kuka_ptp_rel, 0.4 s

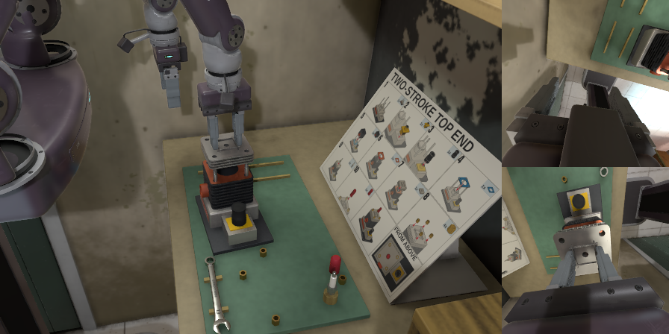R joints -36 31 33 83 0 33 -59, 400 56 205, 0 0 -100, -100 -9 0, 39. L joints 18 10 37 122 0 11 -12, 301 267 220, 0 0 -100, 9 -100 0, 94. Torso joints 860. Base. Camera 291 -697 677, 17 80 -58, 98 -21 0

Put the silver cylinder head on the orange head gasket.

R: PTP_REL {A1 0.09, A2 2.30, A3 0.93, A4 -0.97, A5 -0.03, A6 -2.26, A7 -0.05}
R: GRIP(26.6)
